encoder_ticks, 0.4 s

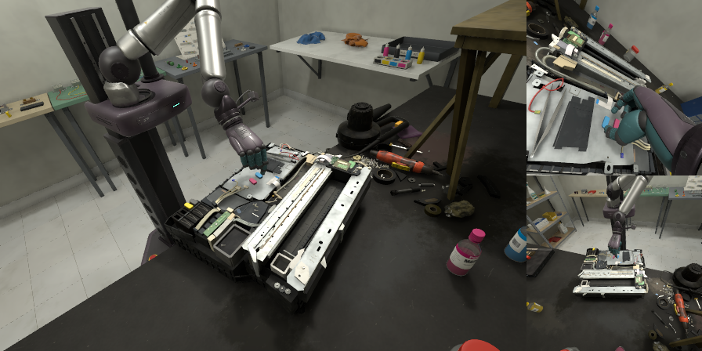R joints -60 62 -58 120 136 25 -82, 531 54 121, 8 -2 -100, 97 -24 9, 16, tips 15 25 124, 15 68 125, 6 43 74, -10 40 66, -22 39 60. Torso joints 760. Base. Camera 954 -385 583, -53 57 -63, 79 61 -11
1367,2753,1383,3412,3594,2338,1110,16,15,25,124,15,68,125,6,43,74,-10,40,66,-22,39,60,760,0,0,2048

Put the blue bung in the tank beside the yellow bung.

1365,2798,1388,3407,3633,2360,1106,15,15,25,124,15,68,125,6,43,74,-10,40,66,-21,39,59,760,0,0,2048
